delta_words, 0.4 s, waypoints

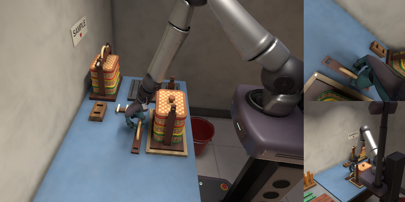R -18 663 627, 31 95 -3, -95 31 10, 21, tips 15 30 125, 22 65 125, 4 65 126, -10 40 66, -21 39 60. Base. Camera 717, 4 63 77, 100 -6 0

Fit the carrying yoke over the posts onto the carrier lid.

R close 21t502514498i500495500m500492498r500500500l500500500
